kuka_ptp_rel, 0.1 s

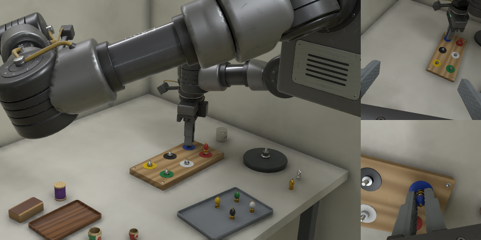R joints 35 -14 -9 50 60 -84 110, 580 -150 42, 0 1 -100, 45 -89 -1, 12. L joints 57 49 -60 94 -50 8 -133, 589 198 279, 28 -74 -61, -96 -27 -11, 110. Torso joints 880. Base. Camera -351 988 771, 59 -69 -42, -75 -66 3

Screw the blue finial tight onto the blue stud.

R: PTP_REL {A1 0.00, A2 -0.01, A3 0.04, A4 0.02, A5 0.09, A6 0.02, A7 0.08}
R: GRIP(26.9)
